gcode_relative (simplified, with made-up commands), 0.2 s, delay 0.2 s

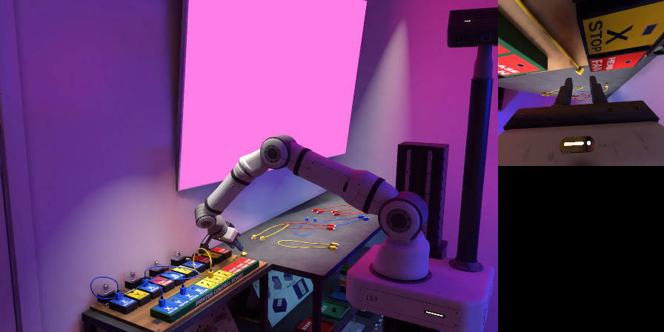R -71 -632 55, -71 10 -70, -14 -99 0, 31. Base. Camera 1287 278 654, -83 -52 -18, -53 85 0

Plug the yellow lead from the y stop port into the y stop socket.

G91 G1 X-10.7 Y3.0 Z-0.5 A0.1 B0.5 C2.3 S21.8
